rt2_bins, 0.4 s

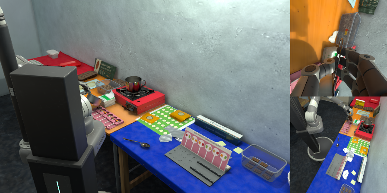R 716 247 128, 67 -53 -51, 50 -18 85, 0, tips 0 -9 175, 30 3 177, 0 9 179, -30 -4 174. Base. Camera -798 -481 917, 87 17 -46, 18 -98 -1

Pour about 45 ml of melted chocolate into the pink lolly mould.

0 125 130 127 122 119 129 255 128 128 128 128 128 128 128 128 128 128 128 128 128 128 128
